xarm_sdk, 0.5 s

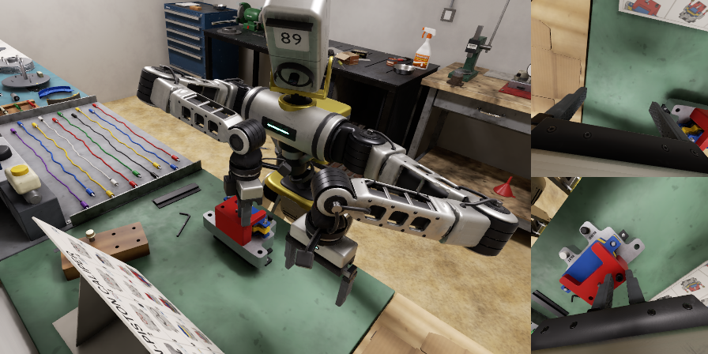R 317 84 144, 1 0 -100, 49 87 0, 22. L 350 310 147, 0 0 -100, -1 -100 0, 110. Base. Camera 747 505 664, -63 -54 -56, -67 74 6
right.set_servo_cartesian([316.5, 83.9, 144.0, 179.8, 0.2, 150.5])
right.set_gripper_position(170)
left.set_servo_cartesian([349.7, 309.9, 147.5, -179.7, 0.2, -0.5])
left.set_gripper_position(850)
base.move(0.0, 0.0, 0.0)

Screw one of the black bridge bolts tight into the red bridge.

right.set_servo_cartesian([316.2, 84.1, 144.0, 180.2, 0.2, 211.0])
left.set_servo_cartesian([349.6, 309.9, 147.5, -179.7, 0.2, -0.5])
base.move(-0.2, 0.0, 0.0)
